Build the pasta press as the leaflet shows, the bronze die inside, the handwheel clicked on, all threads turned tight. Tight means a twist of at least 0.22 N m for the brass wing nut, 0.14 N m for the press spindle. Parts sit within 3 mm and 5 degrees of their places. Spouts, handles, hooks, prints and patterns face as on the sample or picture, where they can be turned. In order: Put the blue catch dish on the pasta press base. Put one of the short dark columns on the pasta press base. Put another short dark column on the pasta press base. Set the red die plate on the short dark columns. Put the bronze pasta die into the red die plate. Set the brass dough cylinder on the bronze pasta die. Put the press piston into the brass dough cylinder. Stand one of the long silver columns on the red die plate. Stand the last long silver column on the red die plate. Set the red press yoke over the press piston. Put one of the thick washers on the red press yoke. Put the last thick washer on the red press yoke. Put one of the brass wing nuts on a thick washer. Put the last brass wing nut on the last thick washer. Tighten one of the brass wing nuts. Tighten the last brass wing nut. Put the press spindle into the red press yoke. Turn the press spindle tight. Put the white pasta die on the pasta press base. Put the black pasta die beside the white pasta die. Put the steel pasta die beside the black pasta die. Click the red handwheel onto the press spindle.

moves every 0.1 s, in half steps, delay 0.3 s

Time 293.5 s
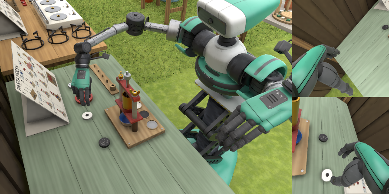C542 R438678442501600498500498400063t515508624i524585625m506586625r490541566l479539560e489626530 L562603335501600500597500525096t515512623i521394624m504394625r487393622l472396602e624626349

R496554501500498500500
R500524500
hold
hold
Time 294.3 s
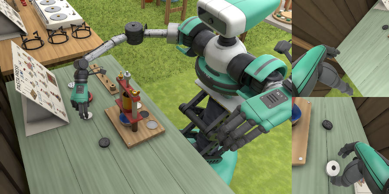C542 R434698443500600498502498400063t515508624i524585625m506586625r490541566l479539560e489637526 L562603335500600500597500525096t515512623i521394624m504394625r487393622l472396602e624626349

R500532500t500504500i500495500m500495500r500499500l501500500
R500518503t500504500i500495500m500495500
R500506500t500504500i500495500m500495500r500500501l500500501
Ri500495500m500495500
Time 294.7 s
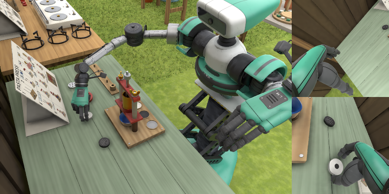C542 R434704443500600497502497400055t515512625i524582626m506583625r490541566l479539559e489639525 L562603335501600500597500525096t515512623i521394624m504394625r487393622l472396602e624627349

Rt500504500i500495500m500495500
Rt500499500i500498500m500495500
Ri500501500m500495500
Rt500504500i500498500m500499500r500500499l500500499
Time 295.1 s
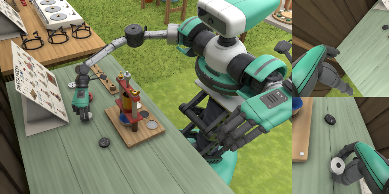C542 R434705443500600497502497400046t515515625i524576626m506577625r490540566l479539560e489640525 L562603335501600500597500525096t515512623i521394624m504394625r487393622l472396602e624626349

Rt500511499i499495499m500498499r500500497l500501498
Rt501517497i499492499m500495498l501500497
Rr500500497l501501497
Rt501516497i499492499m500492498r500500497
Rt501515498i499491499l501500498
Rr500500497l500500498
